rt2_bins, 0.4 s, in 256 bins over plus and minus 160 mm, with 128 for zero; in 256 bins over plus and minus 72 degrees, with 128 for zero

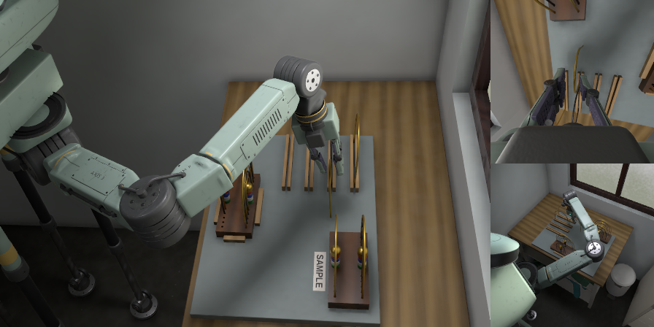R 737 256 144, 23 8 -97, -91 -33 -24, 24. Base. Camera 1046 -574 1126, -36 57 -74, 90 43 -10

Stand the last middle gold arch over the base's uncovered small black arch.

0 128 128 128 128 128 128 255 128 128 128
